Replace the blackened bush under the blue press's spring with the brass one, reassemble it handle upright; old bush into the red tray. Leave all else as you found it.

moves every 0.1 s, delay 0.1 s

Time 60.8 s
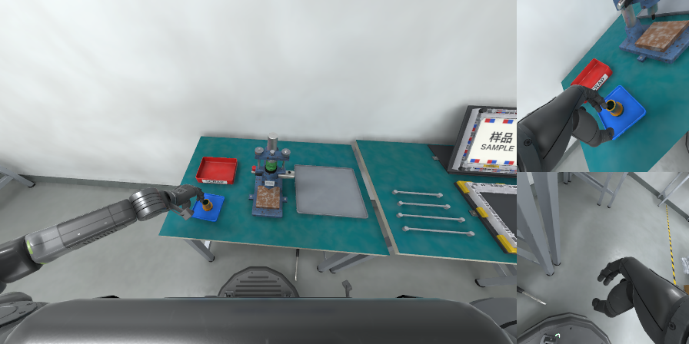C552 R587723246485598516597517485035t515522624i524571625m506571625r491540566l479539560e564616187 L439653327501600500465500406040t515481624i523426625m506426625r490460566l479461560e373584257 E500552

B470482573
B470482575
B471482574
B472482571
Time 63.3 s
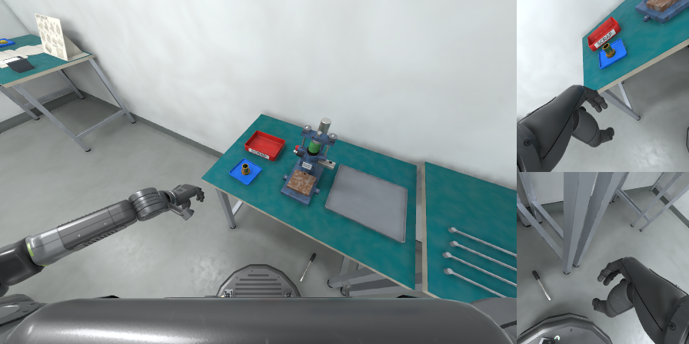C553 R587723244485598517597517485035t515522624i524571625m506571625r491540566l479539560e572614187 L439653325501600500465501406040t515481624i523426625m506426625r490460566l479461560e373586252 E500552

R501525500e501522503 L501526501e501526499
R500524500499500500500e499522503 L501524501e500525500
R500523500e499521502 L500523501499500500500e499524500
R500522500e500520501 L500522500e499523500
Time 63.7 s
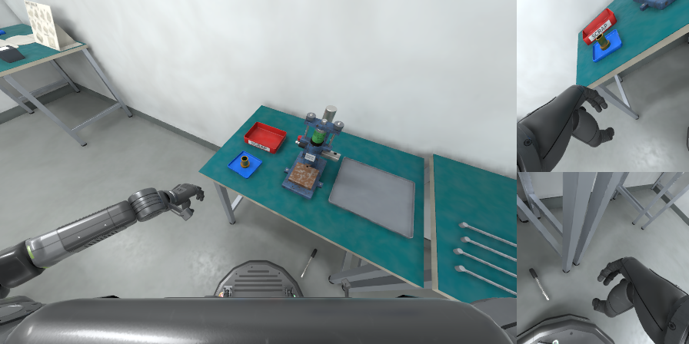C554 R587724241485598516597517484035t515522624i524571625m506571625r491540566l479539560e572614186 L439654322501600500465500406040t515481624i523426625m506426625r490460566l479461560e373587248 E500552

R501521500e500520501 L501522501e499523500
R501521501e500520502 L501522501e499522501
R500521500e500519501 L500521501e498521501
R500522500e501520502 L500522500e498522501
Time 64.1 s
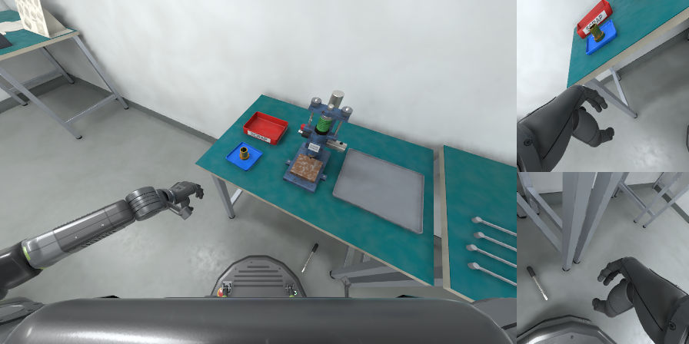C556 R587723237485598516597517485035t515522624i524571625m506571625r491540566l479539560e572612183 L439653318501600500465500406040t515481624i523426625m506426625r490460566l479461560e373586245 E500552

R500522500e503520503 L500523500e498523501
R501521500e504519503 L500523501e498523501
R501522499e503519503 L501523501e499523502
R500522499e502519503 L501522500e498522502
